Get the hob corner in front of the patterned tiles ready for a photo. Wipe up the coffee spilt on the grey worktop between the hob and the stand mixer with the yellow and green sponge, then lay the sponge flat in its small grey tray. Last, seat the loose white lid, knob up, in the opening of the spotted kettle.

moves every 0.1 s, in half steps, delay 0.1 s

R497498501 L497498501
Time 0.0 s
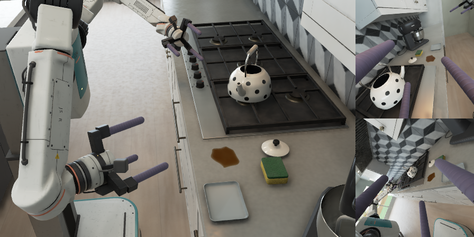C534 R480633415573513567565518426116e434556442 L512646580544507410410512457116e410610694

R501500503499502502500
R508502506501508503500
R519506511503516508500
R530512516507522514500
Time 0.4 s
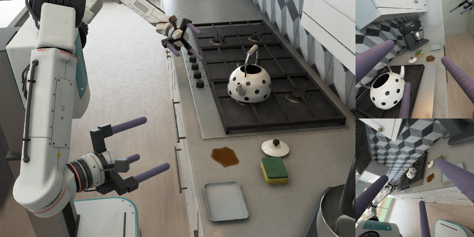C534 R481634416576514564561520423116e435556444 L512646580544507410410512457116e410610694

R536516521508528517500e550498563
R538518522507532519497e554500574
R538518522505532518500e550500581
R538516522505530518496e546502586
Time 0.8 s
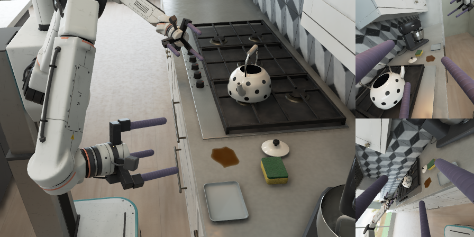C534 R490638420585522547540531414115e445555457 L512646580544507410410512457116e410610694

R539518520507530519500e544506591
R539518520507532519500e533506595
R537518520507532519500e522506599
R536518521507532519500e508502596
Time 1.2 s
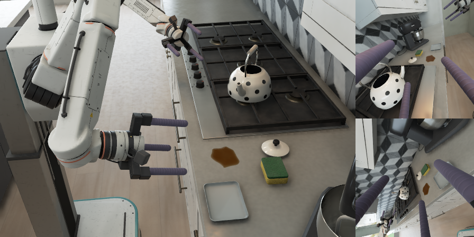C534 R498642424590531530517538409112e453556476 L512646580544507410410512457116e410610694

R535518521507532519497e502502600
R534518518507532519497e494504599
R525514514505524513500e482498567
Re474484519
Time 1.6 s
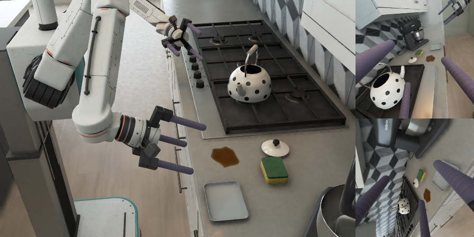C534 R507646429589544509487544411109e454556497 L512646581544507410410512457116e409610694

Re470478488
R496500494500500500500e470478479
Re468478478
Re469478477
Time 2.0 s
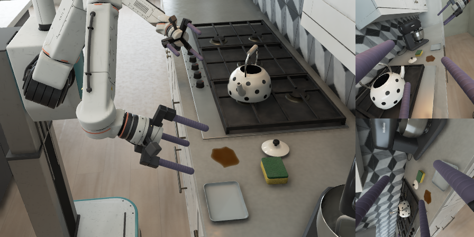C534 R508647429589545506484544412109e447552497 L511646580544507410410512457116e409610694

R504500502501504503500e475484493
R517508510502516510500
R525514516505522513500
R516508512503516508500e493504539
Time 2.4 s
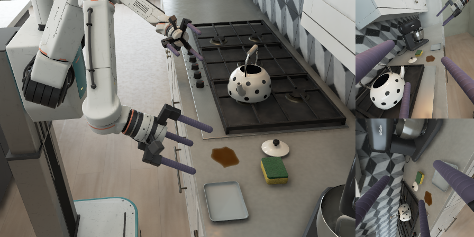C534 R511648431587549501476544414109e442549498 L511646580544507410410512457116e410610694

R503502504501506503500e475486493
Re467478471
Re469480468
Re469482468
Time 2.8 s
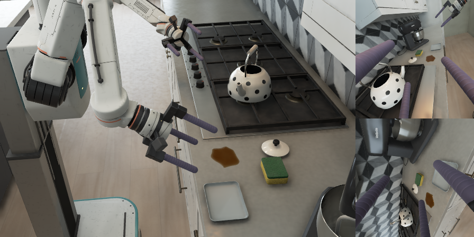C534 R512649432586551497470545416109e438547500 L512646580544507410410512457116e409610694

R500500500e470484470
R512506508501510507500e488496512
R525514516505524513500e508512563
R532518522507530519500e518522585
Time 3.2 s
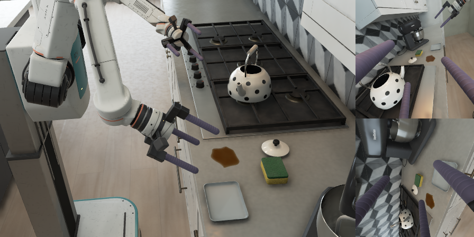C534 R514650432584554493464545418109e432544496 L511646580544507410410512457116e409610694

R532518522507530519497e507520570
R531516519506530516500e492506536
R527518517508530517500e484494506
R527518517508528517500e491494491
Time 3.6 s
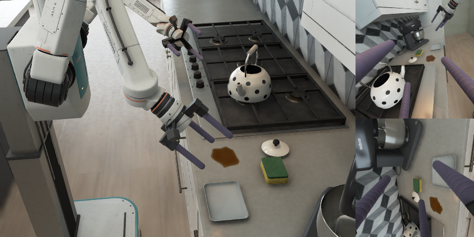C534 R522655438573565478441542431106e433547510 L512646581544507410410512457116e410610694

R529520518506528516500e500494482
R531520519504528515500e505492465
R531518519502526510500e508490444
R530516516501526507500e514492432
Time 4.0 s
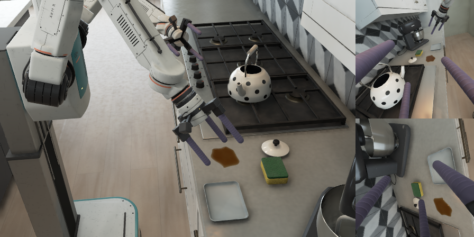C534 R529659442559574466423537447106e431546506 L512646581544507410410512457116e409610694

R531520519501528507497e530504450
R537526524500530504500e553522485
R546532530496534503500
R553532533496536500500
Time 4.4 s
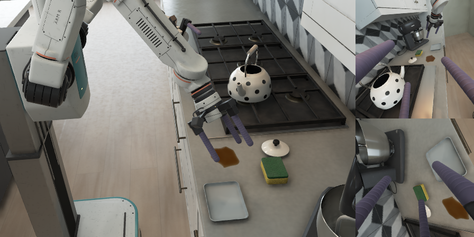C534 R537664447547576455412534466103e437547497 L511646580544507410410512457116e409610694

R556534537494536499497
R554536536493534497500
R554538536493534497500
R554538536493536497500e579578526
